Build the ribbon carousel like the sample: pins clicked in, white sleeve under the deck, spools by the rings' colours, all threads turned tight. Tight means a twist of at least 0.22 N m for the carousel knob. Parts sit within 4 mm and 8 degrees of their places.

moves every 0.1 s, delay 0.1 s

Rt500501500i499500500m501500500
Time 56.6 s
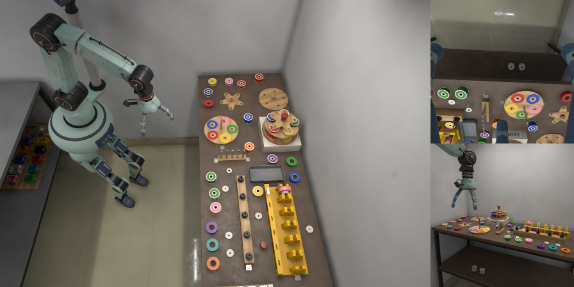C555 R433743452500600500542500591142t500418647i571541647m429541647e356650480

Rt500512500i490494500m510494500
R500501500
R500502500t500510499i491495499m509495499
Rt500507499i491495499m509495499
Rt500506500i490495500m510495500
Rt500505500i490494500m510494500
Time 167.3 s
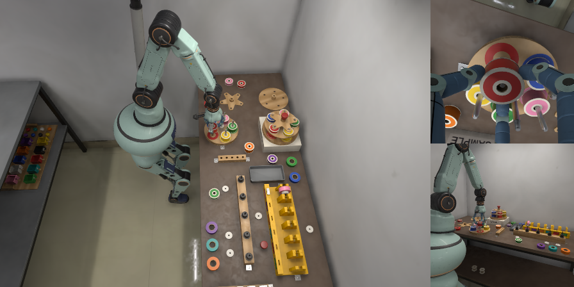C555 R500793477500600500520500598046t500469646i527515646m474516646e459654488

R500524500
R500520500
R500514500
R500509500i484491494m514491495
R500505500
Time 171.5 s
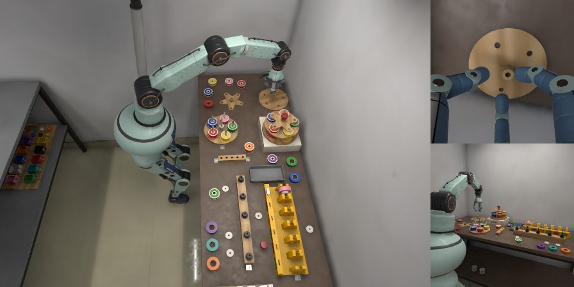C555 R588786543499600499519501598036t500474646i522513646m478513647e507707518

R516510511
R508508505
R503506501500500499500
hold
R500501500
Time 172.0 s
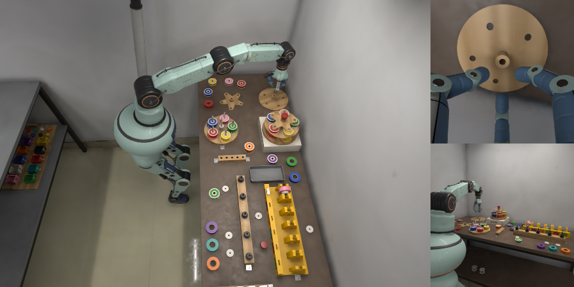C555 R592790546500600499518501598036t500474646i522513646m478513647e510717520

hold
hold
R500503500
R500509500
R500518500
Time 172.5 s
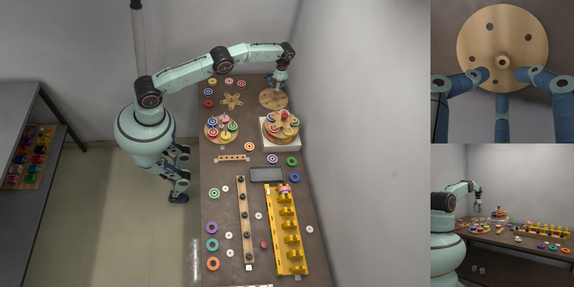C555 R592792546500600499518501598036t500474646i522513646m478513647e510717520

R500526500
R501529500
R501529499
R500523500
R500516500
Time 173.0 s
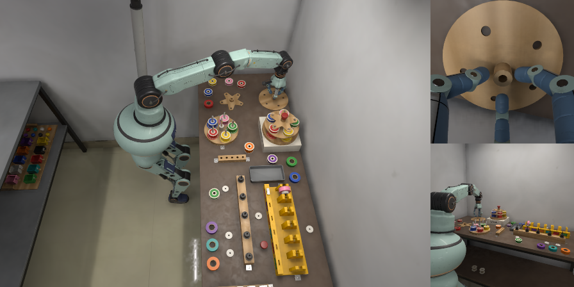C555 R592806546500600499518501598036t500474646i522513646m478513647e511724520

R500510500
R500505500
R500502500
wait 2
R500501500t500504500i496498500m504498500
hold
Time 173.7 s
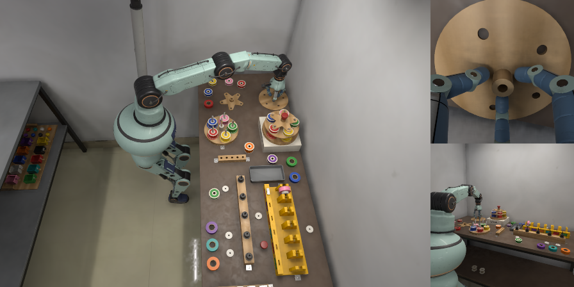C555 R592809546500600499518501598036t500474646i522513646m478513647e511726520

Rt500504500i496498500m504498500
Rt500504500i496497500m504498500
Rt500504500i496497500m504498500
Rt500504500i496498500m504497500
Rt500504500i500500499m502499500
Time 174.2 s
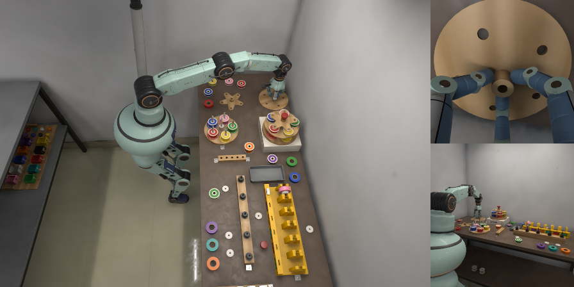C555 R592809546500600499518501598023t500481647i517510647m483510647e511726520

Rt500502499i495497498m504498498
R500500500t500507496i488493494m511494494
R500495500t500509496i486492493m513492493
R499488499t500509496
R494476496m512494494
R488466491
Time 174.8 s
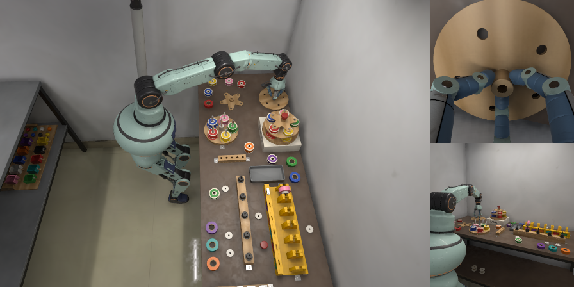C555 R591806545500600499518501598020t500482646i516509646m484508646e510720519

R477464482t500510496i486492493m514493493
R466470474500501500500t500511495i484491492m515492492
R459477470t500513494i482490490m517491490
R456483469
R456487469499501501500
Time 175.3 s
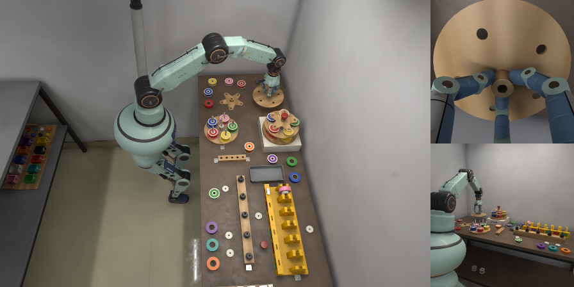C555 R575790533501600500519500598019t500482646i516509646m485508646e497687511

R456488468m517492491
R456488467
R456488467500501501500
R457488468
R456488468
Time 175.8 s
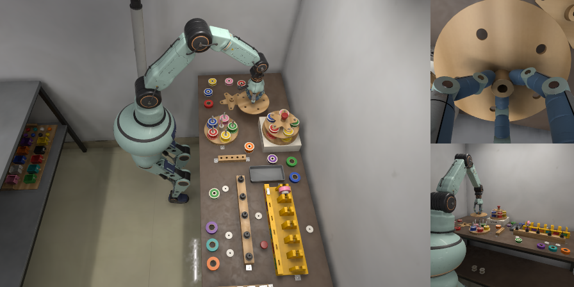C555 R551783515501600500521500598019t500482646i516509646m485508646e480666501

R457488469
R456487468500501501500
R457487468
R457488468
R460490471499501501500
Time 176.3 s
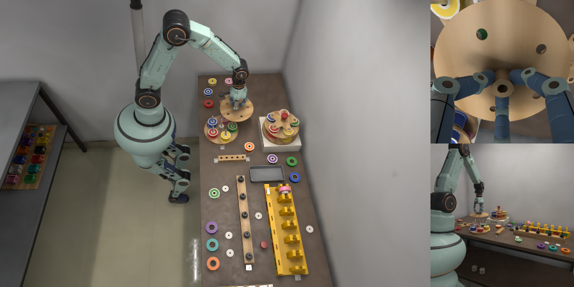C555 R527776498501600500522500598019t500482646i516509646m485508646e459654494

R463492473
R473499480
R482505486
R492507493
R498506498
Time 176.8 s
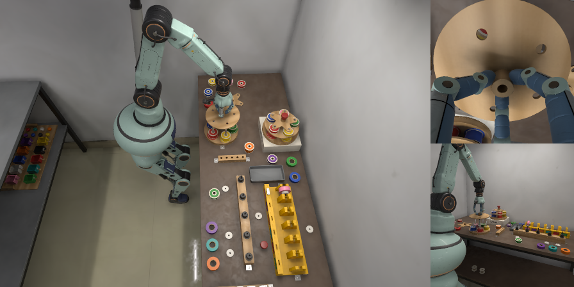C555 R511775486501600499522500597019t500482646i516509646m485508646e450651492

hold
hold
hold
R501502500500501501500
R501505500500502502500
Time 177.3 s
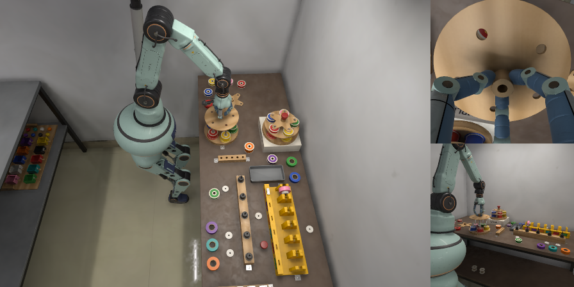C555 R511776486500600499523501597019t500482646i516509646m485508646e451651492

R501505500500502501500
R500504500m516493492
hold
hold
R500502500
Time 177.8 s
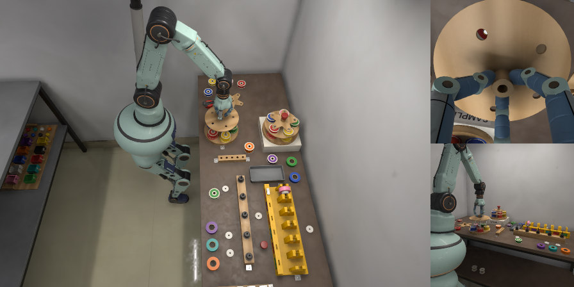C555 R512779486499600499525501597019t500483646i516509646m485509646e453652492

R500504500
R501506500
R501507500
R500507500
R500507499
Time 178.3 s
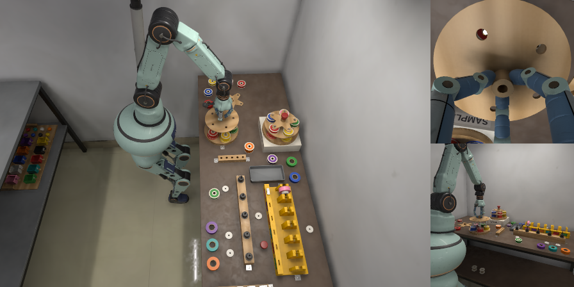C555 R512782486499600499525501597019t500483646i516509646m485509646e456653492

R500505499
R500503500
hold
hold
hold
R500500500
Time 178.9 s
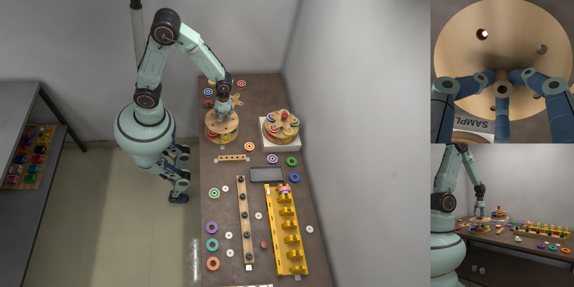C555 R512783486499600499525501597019t500483646i515509646m485509646e457653491

R501500500
R502501499
R502501500
R501500502
R499500502
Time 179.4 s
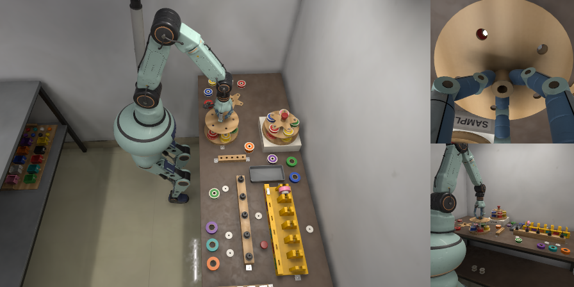C555 R512783486499600499525501597019t500483646i516508646m485509646e457653492

R498501502
R498501500
R498501499
R498501498
R499501497
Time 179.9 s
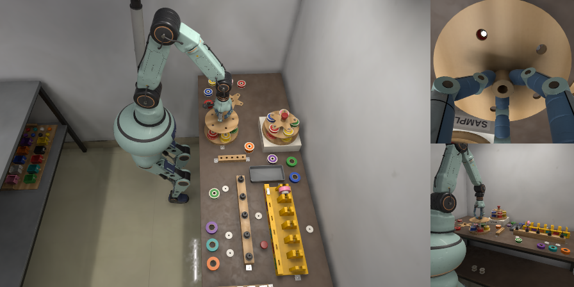C555 R511783486499600499525501597019t500483646i516509646m485509646e457653492

R501499498
R502499499
hold
R502500500
hold
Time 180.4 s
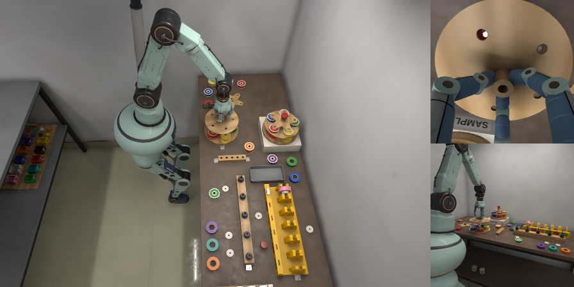C555 R512783486499600499525501597019t500483646i516509646m485509646e457653491

R500501501
R500502501
R500502500
hold
hold
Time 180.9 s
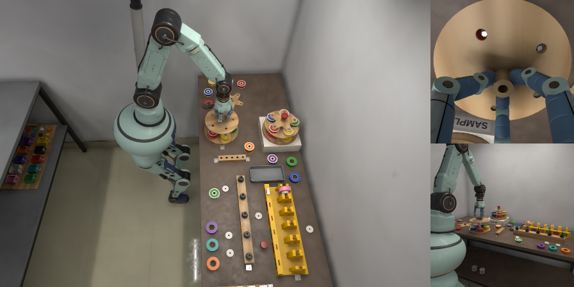C555 R512784486499600499525501597019t500483646i516509646m485509646e458653491

R500500500500501500500
hold
R500499500500501500500
hold
R500502500
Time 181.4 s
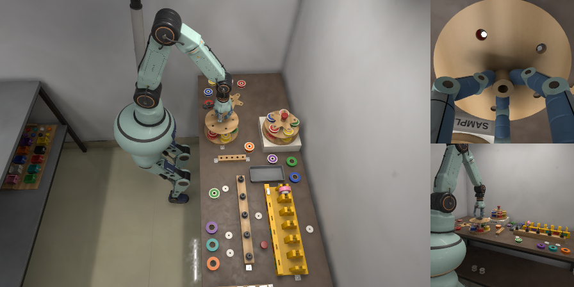C555 R512784486499600499526501597019t500483646i516509646m485509646e457653491

R500506500
R500508500
R500510500
R500514500
R501518499
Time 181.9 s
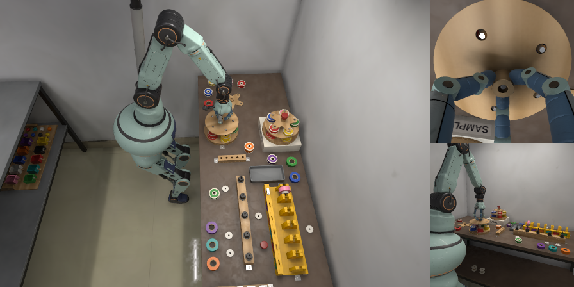C555 R512788486499600499526501597019t500483646i516509646m485509646e462655491

R501517500
R500513500
R500508499
R501505499
R501502500
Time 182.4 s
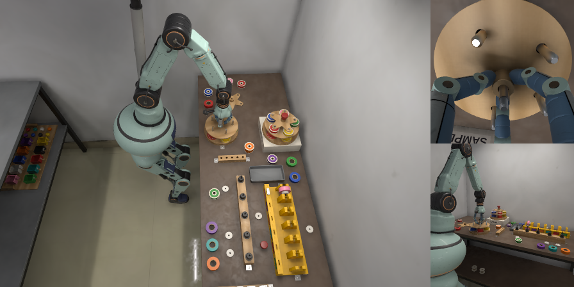C555 R512795486499600499526501597019t500483646i516509646m485509646e467658491

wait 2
Rt500506497i490495495m508496496
Rt500499500i499500500m501500500
R500499500t500498500i502501500m498501500
Rt500496500i503502500m496502500
Rt500494500i504503500m494503500
hold
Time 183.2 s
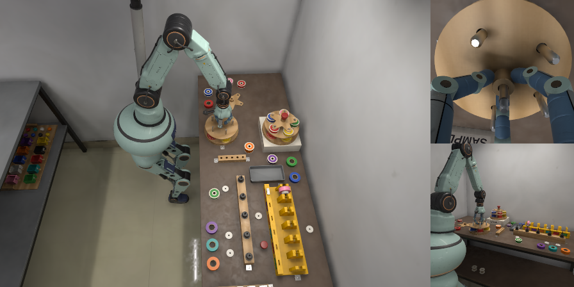C555 R512795486499600499526501597026t500479646i519510647m483511646e467658491

hold
R500495500
R500489500
R500479500
R500471501
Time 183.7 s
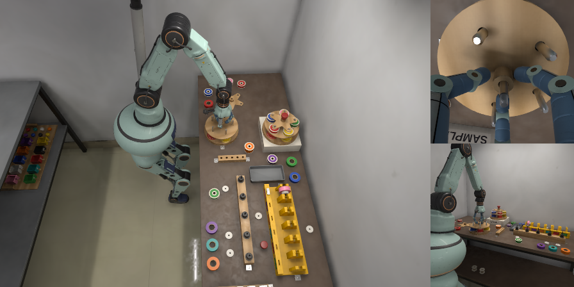C555 R512792486499600499526501597034t500475646i522513647m479513647e463656491

R500468507
R502470516
R505481530
R507495543t500494501i505503500m494503500
R508504550t500486501i512507500m488507500
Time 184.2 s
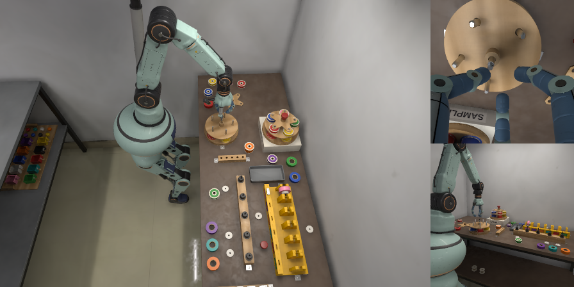C555 R513778496499600499526501597034t500475646i522513647m478513647e454652494

R508507551t500487500
R507509552
R508509552
R508509552
R508509550
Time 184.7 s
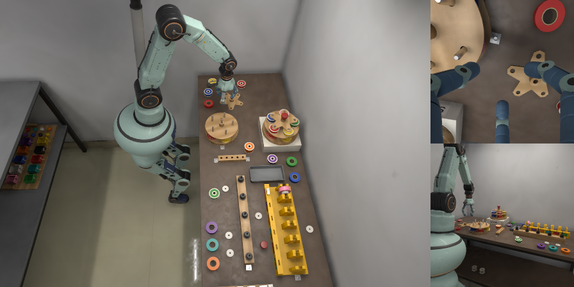C555 R518782524499600499526502597062t500461646i534519647m467520647e463657504

R508509551
R508509551501500499500
R508509552
R508509552
R507509551
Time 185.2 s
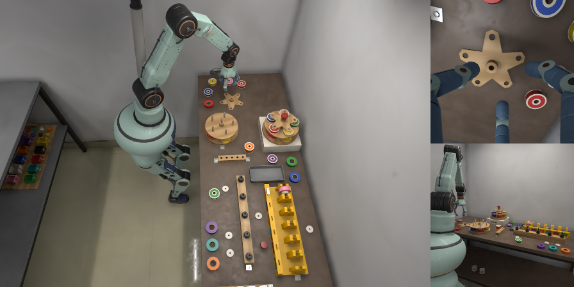C555 R522787553500600499526501597062t500461646i534519647m467520647e472665518

R507509549501499500500
R507510545
R506511540
R504512528500500499500
R503512517
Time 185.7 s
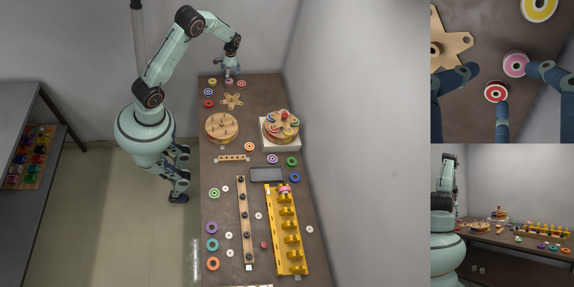C555 R525792577499600499525501597062t500461646i534519647m467520647e477675532

R502509507
R501506502
R500503500
hold
hold
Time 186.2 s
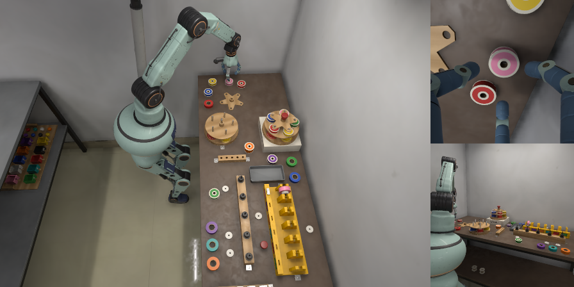C555 R526796580500600499525501597062t500461646i534519647m467520647e478677533

R500505500
R500511500
R499520501
R499527502
R500526501
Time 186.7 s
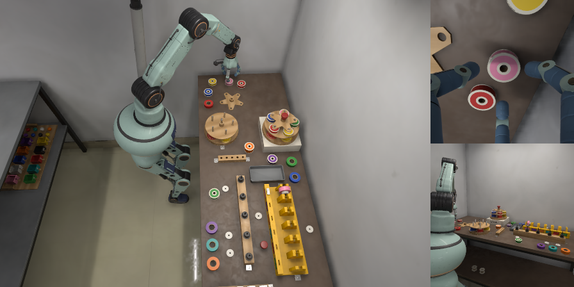C555 R525803580500600499525501597062t500461646i534519647m467520647e481681536

R501520501
R500513500
R499507500
R500503500
hold
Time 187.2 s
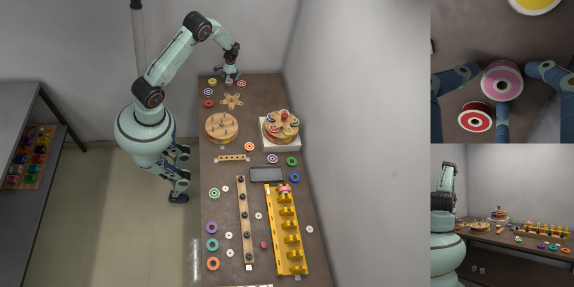C555 R525811581500600499525501597062t500461646i534519647m467520647e483685538

hold
hold
Rt500504500i495497499m504497500
R500501500
Rt500504500i495497500m504497500
Rt500504500i496498500m504497500
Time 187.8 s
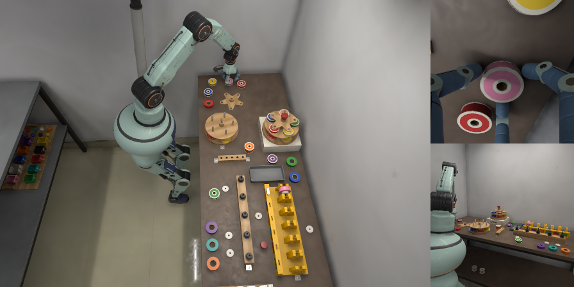C555 R526811581500600499525501597053t500465646i529517646m470517647e483685538

Rt500504500i496498500m504498500
Rt500504500i495497500m505498500
Rt500502500i497498499m503498499
Rt500507498i491494497m509494497
R500499500t500512496i485491494m515491494
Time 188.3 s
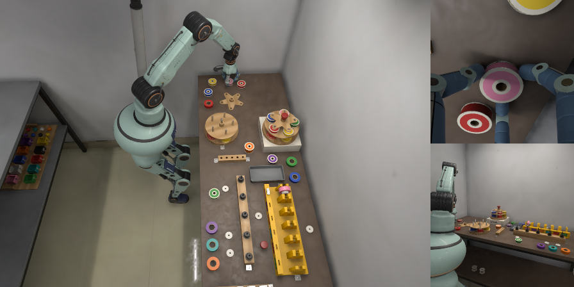C555 R526811581500600499525501597048t500467647i527515647m473515647e483685538

R500496500t500513495i483491493m517490493
R499490499m516491493
R499480493500501500500i484491493
R498472485500503500500t500512496
R496473471500505500500
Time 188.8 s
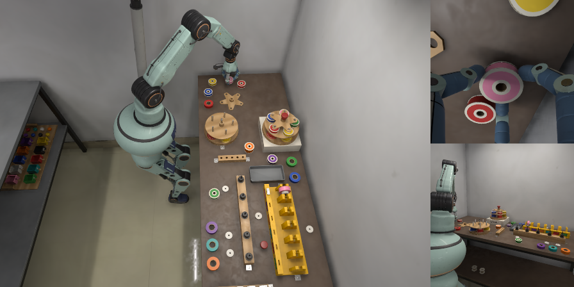C555 R525803577500600499527501596046t500468646i526515646m474515646e480679534

R495477460500507500500
R495482453500508500500
R494486451500509500500
R494487450500509501500
R494487451499509501500
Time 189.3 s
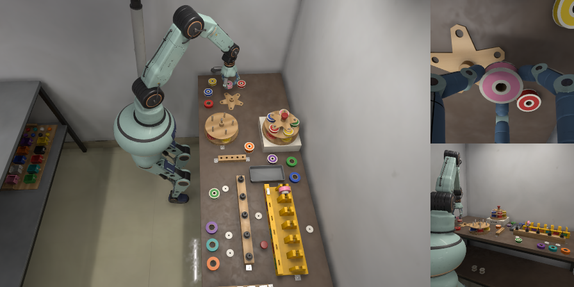C555 R522793552500600500542500591046t500468646i526515646m474515646e474666518

R494487451499509500500
R494487451499509500500
R494487451499509500500
R494487451499509500500
R494487452499509501500
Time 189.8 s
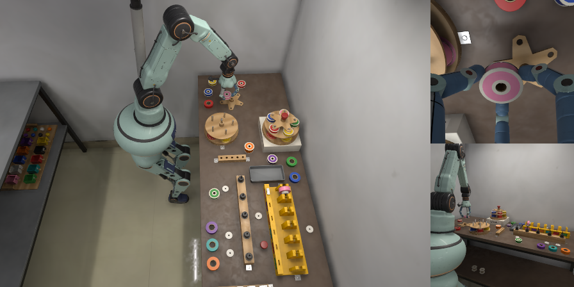C555 R519786525501600500557500582046t500468646i526515646m474515646e465658504

R494488451499509501500
R494490455500508500500
R495493462500507500500
R497500472499505500500
R499505482499503500500
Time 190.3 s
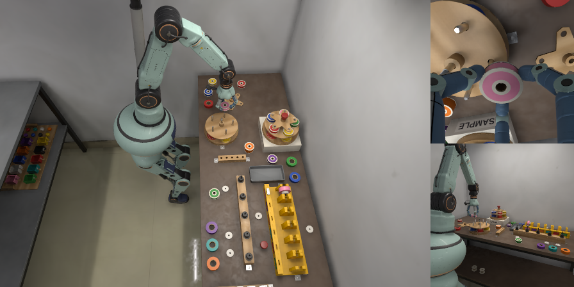C555 R516782503501600500568500574046t500468646i526515646m474515646e458654496

R499507491
R500505497
R500503500499500500500
Ri485490493m515490493
hold
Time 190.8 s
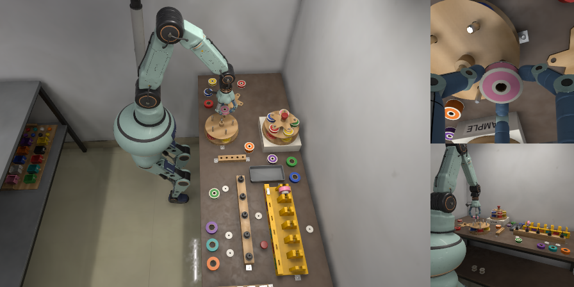C555 R516784501500600499569501573046t500468646i526515646m474515646e460654495

hold
R501503501
R501507502
R500510501
R500511500
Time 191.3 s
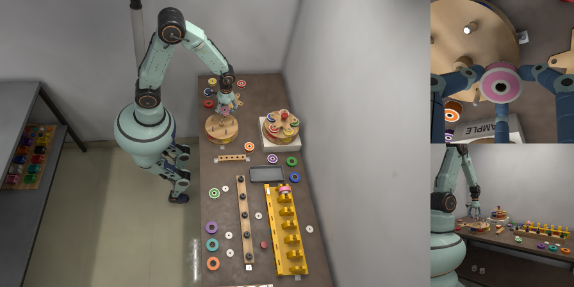C555 R516787501500600499569501573046t500468646i526515646m474515646e462655496

R500513500
R500516500
R501517500
R501515500
R500510500
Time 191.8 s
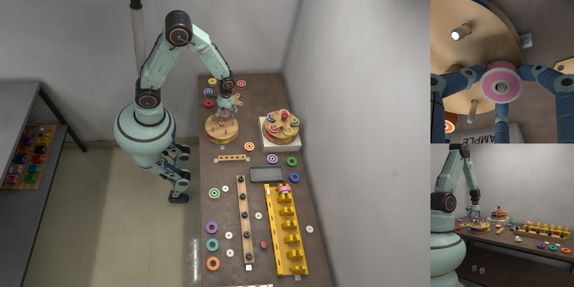C555 R516795501500600499569501573046t500468646i526515646m474515646e469659496

R499506500
R499503500
R500501500
hold
hold
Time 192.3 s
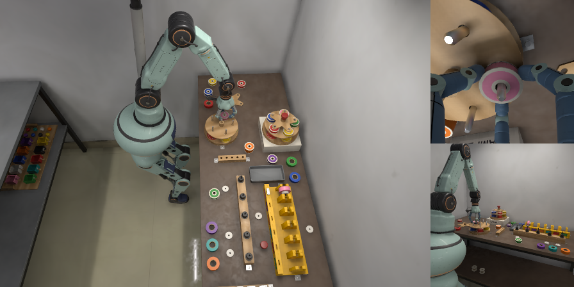C555 R516797501500600499569501573046t500468646i526515646m474515646e470660497

Rt500510497i489493496m511493496
R500499500t500503499i496498499m504497499
Rt500499500i501500500m499500500
Rt500497500i503501500m497501500
Rt500496500i504502500m496502500
hold
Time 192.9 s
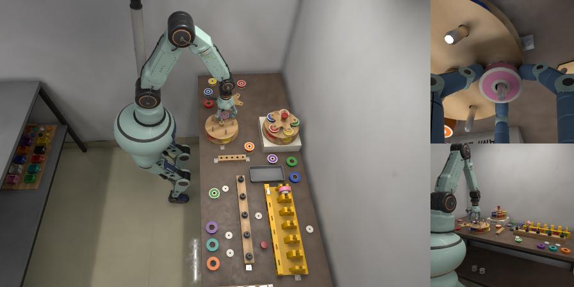C555 R516796501500600499569501573051t500465646i529516646m471516646e470660497

Rt500499500i503502500m497502500
R500499500t500499500i502502500m498502500
R500495500i502502500
R500489500m499501500
R500479500
